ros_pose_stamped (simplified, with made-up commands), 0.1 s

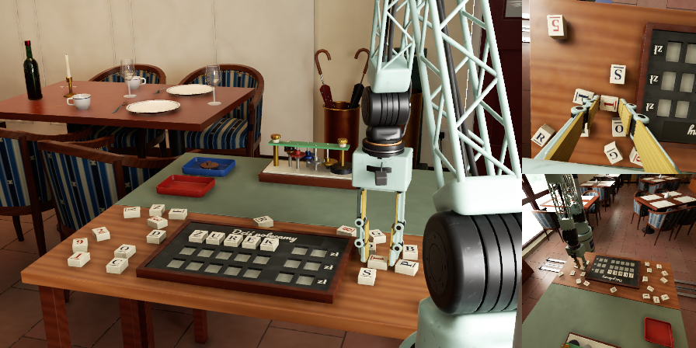R 231 -486 37, 0 1 -100, 100 -5 0, 50. Base. Camera 79 854 690, 29 -90 -33, -95 -30 -2
pose: {position: {x: 0.2311, y: -0.4862, z: 0.0368}, orientation: {x: -0.725, y: -0.689, z: -0.003, w: 0.003}}
gripper: {position: 0.0499}
base: {forward: 0.0000, left: 0.0000, turn_left: 0.000}

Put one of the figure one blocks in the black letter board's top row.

pose: {position: {x: 0.2312, y: -0.4869, z: 0.0338}, orientation: {x: -0.725, y: -0.689, z: -0.003, w: 0.003}}
